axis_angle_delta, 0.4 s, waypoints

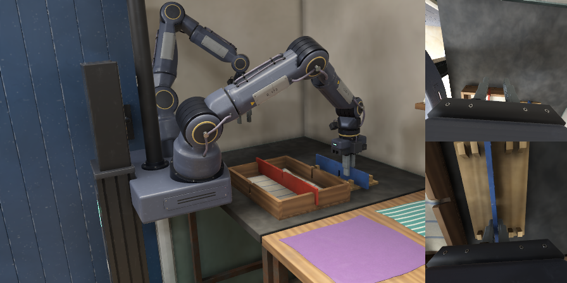R 591 -180 43, 1 0 -100, 100 0 1, 8. L 389 190 192, 0 0 -100, 100 1 0, 32. Base. Camera -278 -1183 523, 35 90 -26, 92 -38 -8

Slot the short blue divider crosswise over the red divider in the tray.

right position: -0.7 0.2 8.0; rotation: -0.03 -0.03 -1.00 2.6; gripper: 0.0
left position: 0.0 0.0 0.0
base: 0.0 0.0 0.0
